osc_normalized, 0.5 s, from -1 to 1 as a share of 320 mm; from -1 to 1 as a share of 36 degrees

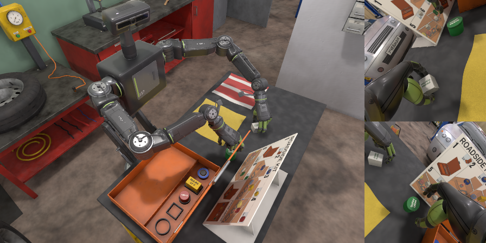R 565 19 104, -1 0 -100, 97 24 -1, 68, tips 15 5 124, 24 88 125, 6 88 125, -10 40 66, -21 39 60. L 604 271 32, -1 -1 -100, -73 68 0, 58, tips 15 -10 124, 23 -83 125, 7 -83 126, -10 -40 66, -22 -39 60. Base. Camera 794 -573 932, -44 52 -73, 80 60 -5

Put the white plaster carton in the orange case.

[0.000, 0.000, 0.000, 0.000, 0.000, 0.000, -0.43, 0.000, 0.000, 0.000, 0.000, 0.000, 0.000, 0.000, 0.000, 0.000, 0.000, 0.000, 0.000, 0.000, 0.000, 0.000, 0.002, 0.001, -0.009, 0.000, 0.000, 0.000, -0.01, 0.000, -0.019, 0.000, 0.000, 0.016, 0.000, 0.000, 0.016, 0.000, 0.000, 0.000, 0.000, 0.000, 0.000, 0.000, 0.000, 0.000, 0.000]
